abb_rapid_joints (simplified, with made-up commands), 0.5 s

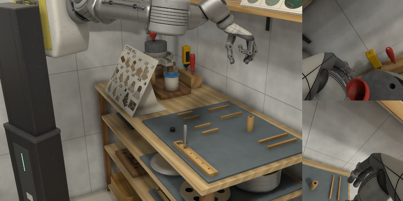R joints -39 86 27 128 47 -72 80, 424 -618 1155, 0 0 -100, 70 -72 0, 36, tips 14 25 134, 25 77 135, 7 77 135, -11 43 71. L joints 62 35 -51 82 47 -70 38, 803 127 1126, -1 0 -100, -96 27 1, 50, tips 13 -14 134, 26 -81 135, 7 -79 136, -11 -47 60. Torso joints 887. Base. Camera -758 -1212 1520, 70 61 -37, 65 -76 -3
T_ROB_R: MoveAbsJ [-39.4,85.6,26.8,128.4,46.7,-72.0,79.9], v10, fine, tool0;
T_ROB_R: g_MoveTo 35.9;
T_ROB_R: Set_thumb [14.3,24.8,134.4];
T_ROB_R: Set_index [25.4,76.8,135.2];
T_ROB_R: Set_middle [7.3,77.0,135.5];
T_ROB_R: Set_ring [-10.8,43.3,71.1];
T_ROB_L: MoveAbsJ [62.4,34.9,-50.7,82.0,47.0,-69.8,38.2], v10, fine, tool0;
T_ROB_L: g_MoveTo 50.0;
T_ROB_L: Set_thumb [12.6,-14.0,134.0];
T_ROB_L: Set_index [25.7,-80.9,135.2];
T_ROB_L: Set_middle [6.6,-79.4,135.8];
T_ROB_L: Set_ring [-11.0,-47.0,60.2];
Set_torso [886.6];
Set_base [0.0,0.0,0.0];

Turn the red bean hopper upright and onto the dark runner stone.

T_ROB_R: g_MoveTo 36.0;
T_ROB_R: Set_thumb [14.6,24.8,134.4];
T_ROB_R: Set_index [25.4,77.7,135.6];
T_ROB_R: Set_middle [7.3,77.1,135.5];
T_ROB_L: MoveAbsJ [62.5,34.6,-51.5,81.6,45.5,-69.5,38.2], v10, fine, tool0;
T_ROB_L: g_MoveTo 35.1;
T_ROB_L: Set_thumb [12.6,-30.0,132.0];
T_ROB_L: Set_index [24.5,-72.8,134.6];
T_ROB_L: Set_middle [6.5,-72.4,134.2];
T_ROB_L: Set_ring [-11.0,-47.1,60.2];
